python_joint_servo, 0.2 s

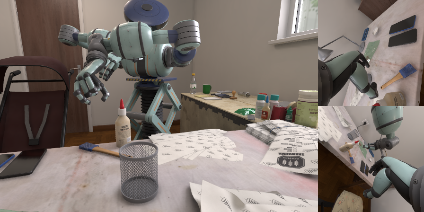R joints 111 15 -94 136 -127 100 -102, 412 10 228, 43 -30 -85, 80 56 21, 56, tips 15 11 124, 24 82 126, 6 82 126, -10 40 66. L joints 101 33 -102 93 56 -90 62, 635 216 162, -7 40 -91, -99 -15 1, 34, tips 15 -13 112, 15 -79 111, 6 -44 74, -10 -40 66. Torso joints 281. Camera 1001 667 260, -83 -51 -20, -52 85 -1
right.servo_j([1.932, 0.256, -1.644, 2.378, -2.221, 1.751, -1.775])
right.gripper.move(0.056)
right.move_thumb(0.015, 0.011, 0.124)
right.move_index(0.024, 0.082, 0.126)
right.move_middle(0.006, 0.082, 0.126)
right.move_ring(-0.010, 0.040, 0.066)
left.servo_j([1.766, 0.570, -1.780, 1.627, 0.976, -1.563, 1.089])
left.gripper.move(0.034)
left.move_thumb(0.015, -0.013, 0.112)
left.move_index(0.015, -0.079, 0.111)
left.move_middle(0.006, -0.044, 0.074)
left.move_ring(-0.010, -0.040, 0.066)
torso.move(0.281)

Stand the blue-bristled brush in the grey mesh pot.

right.servo_j([1.941, 0.279, -1.639, 2.399, -2.206, 1.751, -1.778])
right.move_index(0.024, 0.083, 0.126)
right.move_ring(-0.010, 0.041, 0.066)
left.servo_j([1.744, 0.563, -1.787, 1.618, 0.956, -1.549, 1.097])
left.gripper.move(0.026)
left.move_thumb(0.016, -0.019, 0.106)
left.move_index(0.016, -0.075, 0.108)
left.move_ring(-0.010, -0.040, 0.065)
